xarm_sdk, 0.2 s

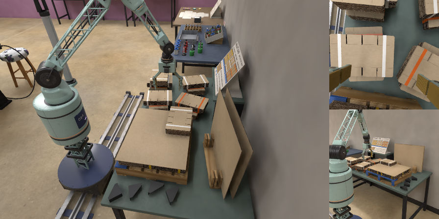R 718 335 200, 1 -2 -100, 100 5 0, 172. Base. Camera 941 -961 1055, -15 76 -63, 98 17 -3
arm.set_servo_cartesian([718.1, 334.6, 200.1, 179.8, 1.3, 92.8])
arm.set_gripper_position(829)
base.move(0.0, 0.0, 0.0)

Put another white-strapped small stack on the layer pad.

arm.set_servo_cartesian([697.2, 385.2, 199.1, 180.4, 0.5, 93.8])
arm.set_gripper_position(843)
base.move(0.0, -0.2, 0.0)
